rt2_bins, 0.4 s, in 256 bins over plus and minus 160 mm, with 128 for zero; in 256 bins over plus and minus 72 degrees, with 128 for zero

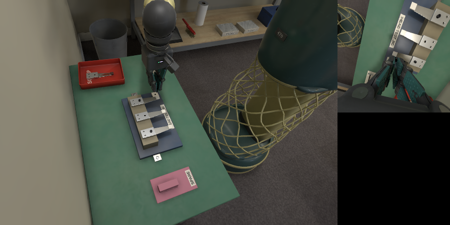R 740 75 106, -1 0 -100, 99 12 -1, 7. Camera 891 523 605, -26 -52 -81, -95 30 11

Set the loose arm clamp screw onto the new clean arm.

0 144 151 133 128 128 204 239
